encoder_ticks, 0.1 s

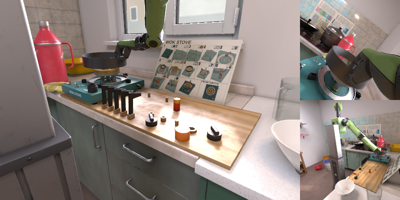R joints -29 54 55 49 48, 324 -543 980, 54 10 -84, 82 19 54, 0, tips 15 41 124, 20 55 125, 4 53 126, -13 59 121. Torso joints 932. Base. Camera -405 -70 1097, 69 -63 -35, -68 -73 -2
1722,2664,2674,2605,2592,0,15,41,124,20,55,125,4,53,126,-13,59,121,932,0,0,2048

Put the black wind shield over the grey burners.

1771,2594,2624,2588,2564,0,15,65,113,20,41,119,5,46,122,-13,56,120,936,0,0,2048
